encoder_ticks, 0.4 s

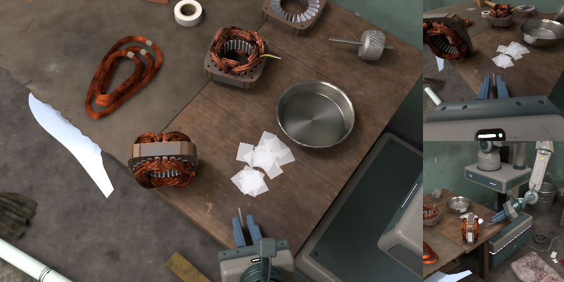R joints -95 66 -31 107 -31 44 -35, 359 308 27, 62 -56 -55, -67 -75 0, 14. Torso joints 295. Camera 276 497 782, 27 -34 -90, -78 -62 0
967,2803,1697,3270,1690,2546,1650,14,295

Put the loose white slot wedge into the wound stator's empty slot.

971,2823,1702,3262,1691,2537,1660,14,295
